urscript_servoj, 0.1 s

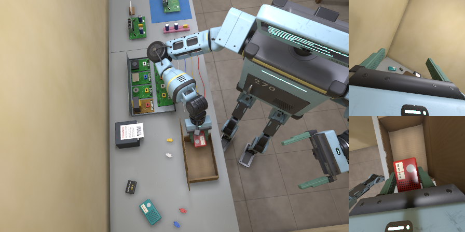R joints 66 59 -70 132 -123 71 28, 383 -189 119, 28 27 -92, 68 -74 -2, 56. L joints 76 32 -17 137 -127 78 47, 447 122 554, 77 -64 -7, -60 -75 27, 110. Torso joints 485. Base. Camera 737 -47 1222, -32 -25 -91, -54 84 -4
servoj([1.1568, 1.0299, -1.2188, 2.3035, -2.1537, 1.2458, 0.4906]) # right
rq_move(126) # right
servoj([1.3198, 0.5600, -0.3019, 2.3835, -2.2228, 1.3572, 0.8160]) # left
rq_move(0) # left
set_torso([0.485])
set_base([0.000, 0.000, 0.0000])

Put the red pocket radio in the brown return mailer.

servoj([1.2004, 0.8889, -1.2179, 2.2094, -2.1716, 1.3466, 0.5627]) # right
rq_move(138) # right
servoj([1.3195, 0.5595, -0.3020, 2.3849, -2.2228, 1.3571, 0.8166]) # left
set_base([0.000, 0.000, 0.0001])
